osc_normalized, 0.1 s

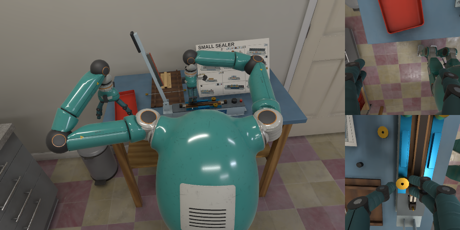R 403 67 95, -1 1 -100, -97 -24 1, 22, tips 0 -21 146, 12 19 146, -12 19 147. L 183 404 173, 0 0 -100, 0 -100 0, 126, tips 0 75 145, 12 -74 147, -12 -74 147. Base. Camera -554 28 826, 74 11 -66, 8 -99 -8

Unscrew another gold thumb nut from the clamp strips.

[-0.001, -0.004, 0.004, 0.001, 0.008, -0.350, 0.70, 0.000, 0.015, -0.001, 0.000, -0.010, 0.001, 0.000, -0.010, -0.004, 0.000, 0.000, 0.000, 0.000, 0.000, 0.000, -1.00, 0.000, 0.000, 0.000, 0.000, 0.000, 0.000, 0.000, 0.000, 0.000, 0.000, 0.000, 0.000]
